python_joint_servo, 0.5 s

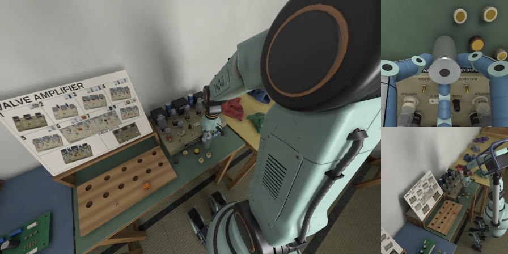R joints 18 2 126 4 42 -82, 323 -106 101, -1 0 -100, 48 87 -1, 37, tips 0 -26 146, 23 14 146, -24 14 146. Torso joints 184. Base. Camera 44 170 629, 55 -34 -77, -52 -85 0
arm.servo_j([0.307, 0.044, 2.195, 0.077, 0.731, -1.424])
arm.gripper.move(0.037)
arm.move_thumb(0.000, -0.026, 0.146)
arm.move_index(0.023, 0.014, 0.146)
arm.move_middle(-0.024, 0.014, 0.146)
torso.move(0.184)
base.move(0.000, 0.000, 0.000)

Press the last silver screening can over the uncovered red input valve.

arm.servo_j([0.169, -0.033, 2.007, 0.032, 0.991, -1.138])
arm.gripper.move(0.021)
arm.move_thumb(0.000, 0.003, 0.130)
arm.move_index(-0.013, -0.007, 0.120)
arm.move_middle(0.013, -0.007, 0.120)
